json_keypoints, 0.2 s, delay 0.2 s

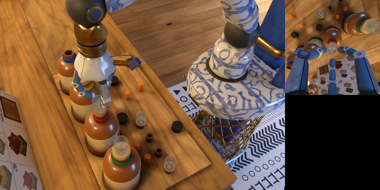R 600 42 252, 0 -1 -100, 87 50 -1, 35, tips 0 -25 146, 22 12 147, -22 13 147. Base. Camera 718 446 744, -34 -55 -76, -88 47 5
{"arm": {"points": [600.7, 42.8, 371.9, 576.5, 28.4, 252.1, 623.9, 55.9, 251.8], "thumb": [0.0, -25.4, 146.2], "index": [21.8, 12.3, 146.5], "middle": [-22.2, 12.9, 146.6]}, "base": [0.0, 0.0, 0.000]}

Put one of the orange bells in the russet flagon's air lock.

{"arm": {"points": [556.8, 105.2, 365.9, 534.3, 95.5, 246.1, 578.0, 114.9, 245.8], "thumb": [0.0, -22.7, 145.7], "index": [17.5, 9.8, 145.5], "middle": [-17.9, 10.3, 145.6]}}
